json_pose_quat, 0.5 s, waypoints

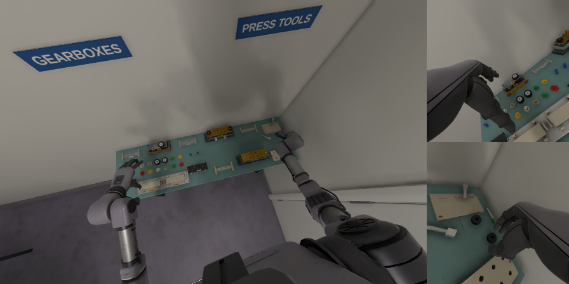R 381 -578 53, 0 1 -100, 47 -88 -1, 35, tips 15 22 124, 23 72 125, 5 72 125, -11 40 67, -27 38 59. L 436 276 231, 21 -9 -97, -94 24 -23, 96, tips 15 12 123, 26 -105 124, 5 -106 125, -16 -106 122, -40 -102 103. Base. Camera 213 -19 933, 34 -12 -93, -35 -94 0
{"right": {"position": [0.381, -0.578, 0.053], "rotation": [0.005, -0.970, -0.244, 0.001], "gripper": 0.035, "thumb": [0.015, 0.022, 0.124], "index": [0.023, 0.072, 0.125], "middle": [0.005, 0.072, 0.125], "ring": [-0.011, 0.040, 0.067], "little": [-0.027, 0.038, 0.059]}, "left": {"position": [0.436, 0.276, 0.231], "rotation": [0.057, -0.608, 0.785, -0.100], "gripper": 0.096, "thumb": [0.015, 0.012, 0.123], "index": [0.026, -0.105, 0.124], "middle": [0.005, -0.106, 0.125], "ring": [-0.016, -0.106, 0.122], "little": [-0.040, -0.102, 0.103]}, "base": [0.000, 0.000, 0.000]}

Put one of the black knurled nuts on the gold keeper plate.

{"right": {"position": [0.384, -0.591, 0.039], "rotation": [-0.001, -0.980, -0.201, -0.001], "thumb": [0.015, 0.021, 0.125], "middle": [0.005, 0.072, 0.126], "ring": [-0.011, 0.039, 0.066], "little": [-0.027, 0.038, 0.060]}, "left": {"rotation": [0.056, -0.608, 0.786, -0.100]}}
